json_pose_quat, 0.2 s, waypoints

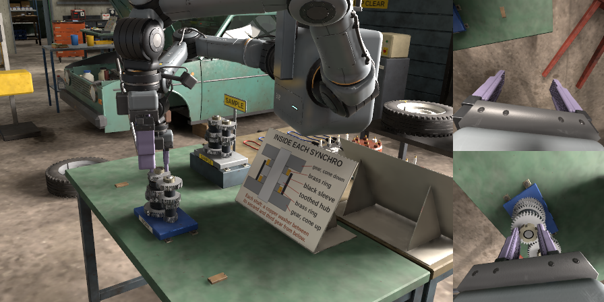R 437 -225 185, 0 0 -100, -100 1 0, 37. L 500 343 447, 0 0 -100, 0 100 0, 94. Base. Camera 529 1132 732, -22 -92 -34, -97 22 1
{"right": {"position": [0.437, -0.225, 0.185], "rotation": [0.001, 0.703, -0.711, 0.001], "gripper": 0.037}, "left": {"position": [0.500, 0.343, 0.447], "rotation": [0.000, 0.000, 1.000, 0.000], "gripper": 0.094}, "base": [0.000, 0.000, 0.000]}

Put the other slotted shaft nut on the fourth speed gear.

{"right": {"position": [0.437, -0.224, 0.184], "rotation": [0.001, 0.527, -0.850, 0.001], "gripper": 0.027}, "left": {"position": [0.500, 0.343, 0.446]}}
